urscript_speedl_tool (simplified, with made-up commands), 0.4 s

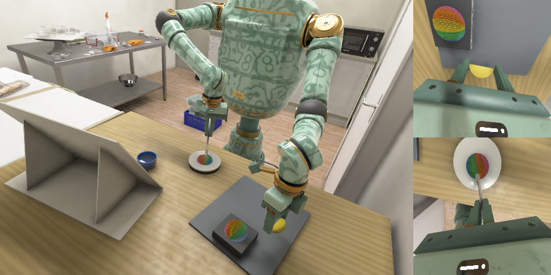R 41 457 748, 0 100 0, -100 0 7, 6. L 210 481 381, 0 100 0, 74 0 67, 56. Base. Camera 554, 4 54 84, 100 -7 0

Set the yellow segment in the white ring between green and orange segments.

right: speedl(in_tool([0.065, -0.033, -0.032, 0.00, 0.00, 0.00]), a=5)
right: rq_move(255)
left: speedl(in_tool([0.000, 0.000, 0.000, 0.00, 0.00, 0.00]), a=5)
left: rq_move(129)
set_base([0.000, 0.000, 0.000])
